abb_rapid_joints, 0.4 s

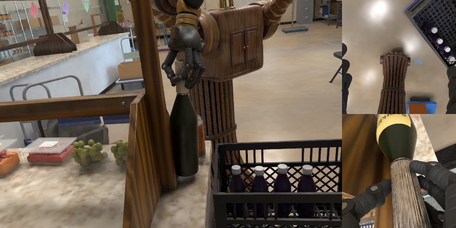R joints -11 125 86 -79 72 164, 517 -672 1217, 15 -41 -90, 95 32 2, 26, tips 0 -15 140, 23 22 145, 0 28 147, -23 2 138. L joints 114 -20 3 9 -115 112, 668 -6 1311, 0 0 -100, 0 -100 0, 126, tips 0 76 145, 23 -74 147, 0 -74 147, -23 -74 147. Torso joints 753. Camera 1137 -1113 1415, -79 51 -35, 58 81 -13
T_ROB_R: MoveAbsJ [-11.1,125.4,86.0,-79.2,71.8,164.2], vmax, fine, tool0;
T_ROB_R: g_MoveTo 25.8;
T_ROB_R: Set_thumb [0.0,-15.3,140.4];
T_ROB_R: Set_index [23.0,22.0,145.0];
T_ROB_R: Set_middle [0.0,28.2,146.7];
T_ROB_R: Set_ring [-23.0,2.3,138.0];
T_ROB_L: MoveAbsJ [113.5,-20.1,3.1,8.7,-115.1,112.3], vmax, fine, tool0;
T_ROB_L: g_MoveTo 126.1;
T_ROB_L: Set_thumb [0.0,75.8,144.9];
T_ROB_L: Set_index [23.0,-74.1,146.5];
T_ROB_L: Set_middle [0.0,-74.1,146.5];
T_ROB_L: Set_ring [-23.0,-74.1,146.5];
Set_torso [752.7];

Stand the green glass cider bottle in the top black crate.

T_ROB_R: MoveAbsJ [-10.8,129.0,85.0,-73.6,71.8,163.3], vmax, fine, tool0;
T_ROB_R: g_MoveTo 10.8;
T_ROB_R: Set_thumb [0.0,10.7,124.0];
T_ROB_R: Set_index [23.0,5.1,139.0];
T_ROB_R: Set_middle [0.0,9.5,141.9];
T_ROB_R: Set_ring [-23.0,-7.6,132.1];
